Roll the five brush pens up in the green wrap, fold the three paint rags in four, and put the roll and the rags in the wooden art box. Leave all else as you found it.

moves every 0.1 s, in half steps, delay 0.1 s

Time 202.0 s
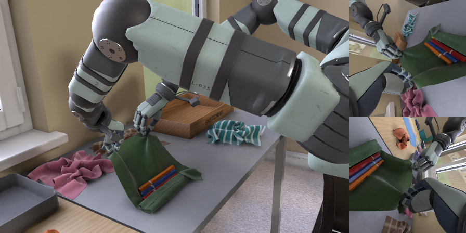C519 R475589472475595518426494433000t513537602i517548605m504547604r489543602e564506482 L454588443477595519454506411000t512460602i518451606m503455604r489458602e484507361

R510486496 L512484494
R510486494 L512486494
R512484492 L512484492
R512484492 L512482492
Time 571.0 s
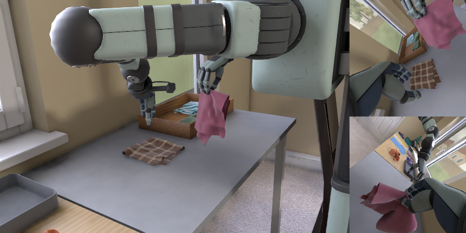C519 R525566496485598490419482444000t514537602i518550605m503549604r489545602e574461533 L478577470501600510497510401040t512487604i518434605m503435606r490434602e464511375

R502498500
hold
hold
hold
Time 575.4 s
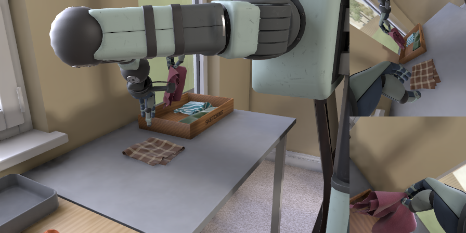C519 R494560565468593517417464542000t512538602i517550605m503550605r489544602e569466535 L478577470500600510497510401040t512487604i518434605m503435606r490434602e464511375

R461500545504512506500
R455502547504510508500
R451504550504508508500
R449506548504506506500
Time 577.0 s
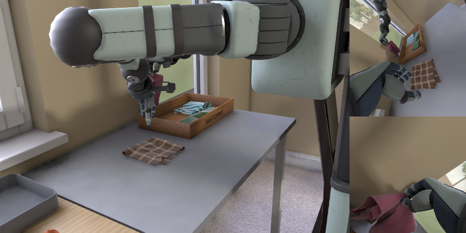C519 R470571587462589526427454550000t513537603i518549606m504550606r489543602e551491538 L478577470500600510497510401040t512487604i518434605m503435606r490434602e464511375

R502498500
hold
hold
hold
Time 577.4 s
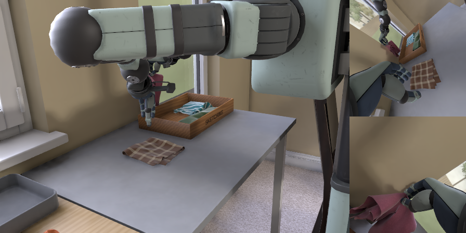C519 R470571587462589526427454550000t513537603i518549606m504550606r489543602e551491538 L478577470500600510497510401040t512487604i518434605m503435606r490434602e464511375

hold
hold
hold
hold
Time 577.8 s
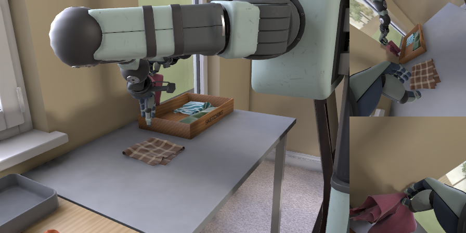C519 R470571587462589526427454550000t513537603i518549606m504550606r489543602e551491538 L478577470500600510497510401040t512487604i518434605m503435606r490434602e464511375

hold
hold
hold
hold
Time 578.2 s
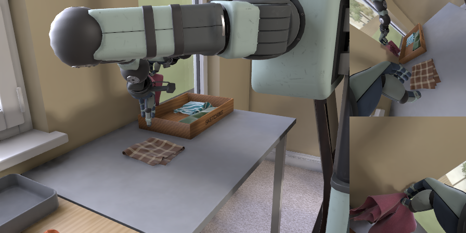C519 R470571587462589526427454550000t513537603i518549606m504550606r489543602e551491538 L478577470500600510497510401040t512487604i518434605m503435606r490434602e464511375

hold
hold
hold
hold
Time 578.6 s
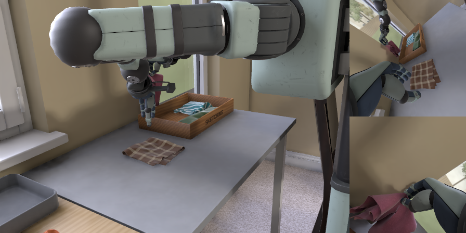C519 R470571587462589526427454550000t513537603i518549606m504550606r489543602e551491538 L478577470500600510497510401040t512487604i518434605m503435606r490434602e464511375

hold
hold
hold
hold
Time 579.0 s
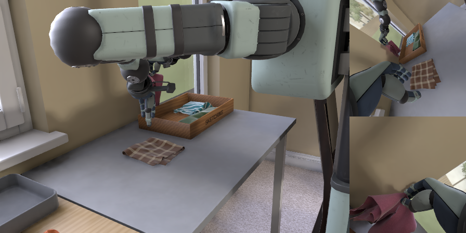C519 R470571587462589526427454550000t513537603i518549606m504550606r489543602e551491538 L478577470500600510497510401040t512487604i518434605m503435606r490434602e464511375

hold
hold
hold
R504510498
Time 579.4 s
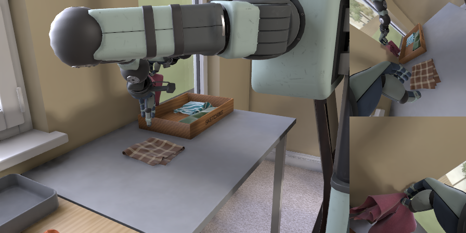C519 R470571587462589526427454550000t513537603i518549606m504550606r489543602e551491538 L478577470500600510497510401040t512487604i518434605m503435606r490434602e464511375

R504522498
R506532496502500502500
R508538494
R510536492502500502500
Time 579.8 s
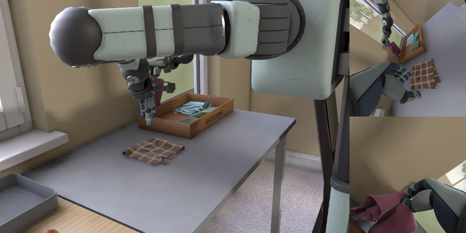C519 R471577587462588527427453550000t513537603i518549606m504550606r489543602e550494538 L478577470500600510497510401040t512487604i518434605m503435606r490434602e464511375

R512530492502500502500
R522528485502500502500
R529524479
R535522475500500502500
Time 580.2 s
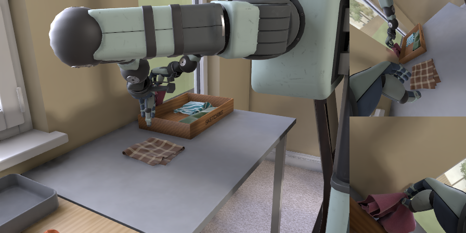C519 R474584584461587528428452549000t513537602i518549606m504550606r489543602e550498539 L478577470501600510497510401040t512487604i518434605m503435606r490434602e464511375

R537520473500500504500
R537520473
R537522475
R533522475500500498500
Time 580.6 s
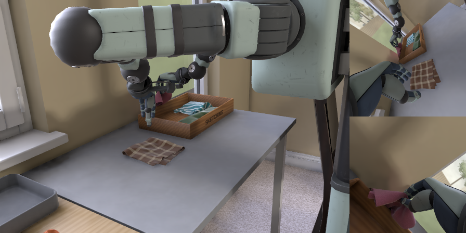C519 R482589579459587528428450549000t513537602i518549606m504550606r489543602e551498540 L478577470500600510497510401040t512487604i518434605m503435606r490434602e464511375

R533522477
R531522477498500498500
R531524477496500496500
R533524477
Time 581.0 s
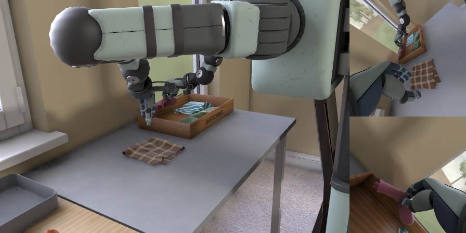C519 R489594574461588528428452549000t513537603i518549606m504550606r489543602e551499540 L478577470500600510497510401040t512487604i518434605m503435606r490434602e464511375

R531524477498500496500
R531526477496500496500
R531526477496500494500
R531526479496500494500
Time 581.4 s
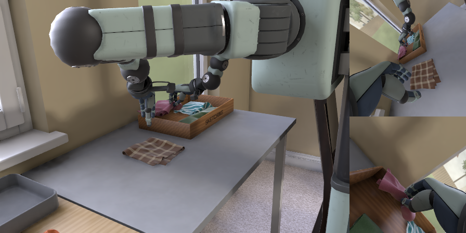C519 R496600569463590525426456551000t513537603i518549606m504550606r489543602e551501540 L478577470500600510497510401040t512487604i518434605m503435606r490434602e464511375

R527524481496500494500
R525522481496500494500
R523520483496500494500
R520516487
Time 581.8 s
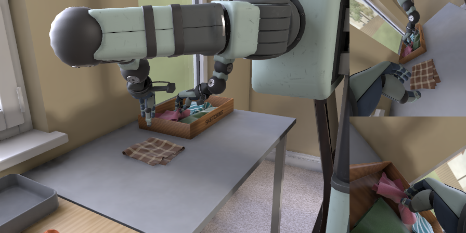C519 R501605565468592523424461552000t513537603i518549606m504550606r489543602e550503540 L478577470500600510497510401040t512487604i518434605m503435606r490434602e464511375

R516510490498500496500
hold
hold
R502500500
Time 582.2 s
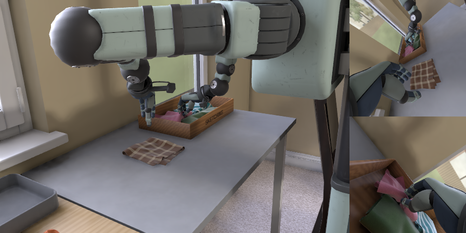C519 R504607563470593521423463552000t513537603i518549606m504550606r489543602e550504540 L478577470500600510497510401040t512487604i518434605m503435606r490434602e464511375

hold
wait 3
R504500498
R508502496498500498500
R510504494496500496500
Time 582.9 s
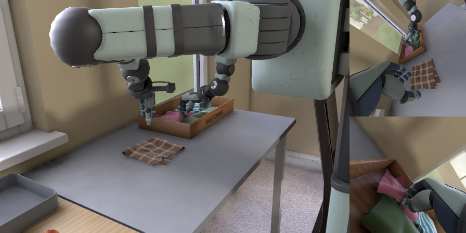C519 R504608564470593521423463552000t513537603i518549606m504550606r489543602e550504541 L478577470500600510497510401040t512487604i518434605m503435606r490434602e464511375

R510502494496500496500
R508502494498500496500
R506502496
R504500496498500498500
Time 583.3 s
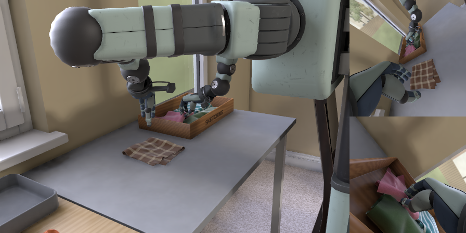C519 R506609562473594519422467553000t513537603i518549606m504550606r489543602e551503541 L478577470500600510497510401040t512487604i518434605m503435606r490434602e464511375

R504500498
R502500500500500500500
hold
R502498498
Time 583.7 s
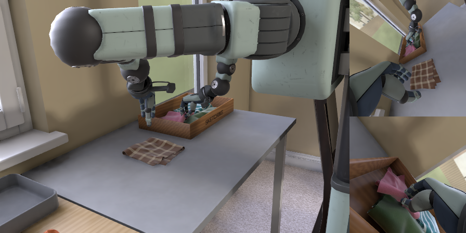C519 R506609562474595519422468553000t513537603i518549606m504550606r489543602e551503541 L478577470500600510497510401040t512487604i518434605m503435606r490434602e464511375

hold
Rt502514494i499488495m500493497r500501500
Rt501504499i499494498m500496499r500503500
R502498500t500491501i499502499m500502499r500507500
R502498500498500498500t500493502i499499500m500499500r500505500
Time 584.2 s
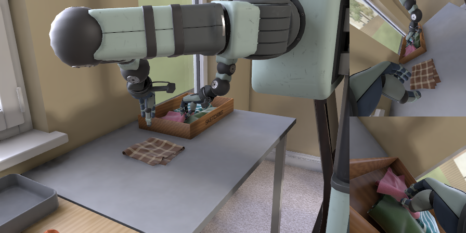C519 R506609562474595519422468553000t513536603i518549606m504549606r489545602e551503541 L478577470500600510497510401040t512487604i518434605m503435606r490434602e464511375

R502496500t500489502i500504500m499503500r500506500
R502496498498500498500t500495501i500502500m499501500r500503500
R504496498498500496500t500495500i500505500m500504500r500505500
R504494498498500496500t500501500i500501500m500501500r500501500
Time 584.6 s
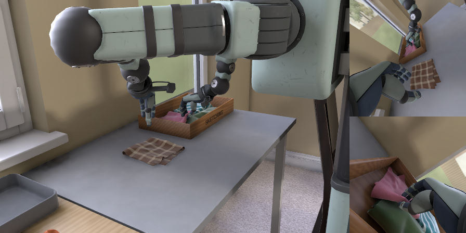C519 R506609562475595517421470554012t513527605i518551605m503551605r489552602e551502541 L478577470500600510497510401040t512487604i518434605m503435606r490434602e464511375

R502494498498500496500t500498500i500503500m500503500r500503500
R502494498498500496500t500499500i500501500m500501500r500501500e506496504
R504492498498500496500t500496500i500504500m500504500r500504500
R506490496496500496500t500499500i500500501m500501500r501500500
